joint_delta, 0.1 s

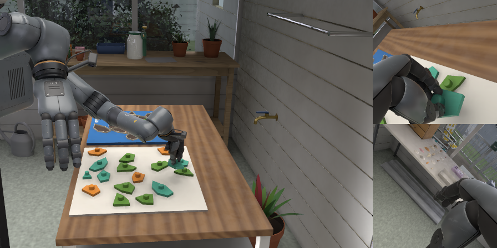R joints 93 60 -58 38 -123 85 -141, 739 -431 1230, 0 0 -100, 69 -72 0, 96, tips 17 -13 122, 29 106 123, 6 107 125, -18 107 121. L joints 46 20 -32 63 6 -111 112, 666 271 894, 0 0 -100, 1 -100 0, 11, tips 16 -34 123, 25 -62 125, 6 -61 124, -13 -42 57. Torso joints 678. Base. Camera 1221 -1012 1560, -35 87 -35, 92 39 4

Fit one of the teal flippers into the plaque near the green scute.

R503495498500497502504500i500500500r500500500 L499502502497502505498489t503482494i499510497m500509496r500501500 B500500527
